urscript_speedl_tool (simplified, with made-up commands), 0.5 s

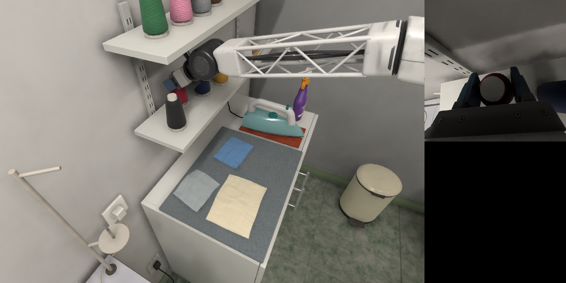R -146 399 716, -69 58 43, 53 0 85, 51. Camera 825, -3 69 72, 100 4 0

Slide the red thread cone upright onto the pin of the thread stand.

speedl(in_tool([-0.033, 0.000, -0.059, 0.00, 0.00, 0.00]), a=5)
rq_move(138)
